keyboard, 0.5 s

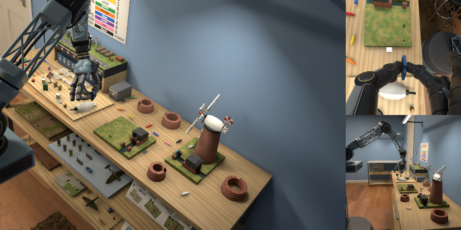R -252 933 1371, 33 85 -42, -68 -10 -73, 0, tips 0 -11 175, 30 98 175, 0 11 177, -30 95 176. Base. Camera 1106, 11 58 80, 98 -18 0

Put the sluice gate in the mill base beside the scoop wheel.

> d94 f14 s94 k8 l10
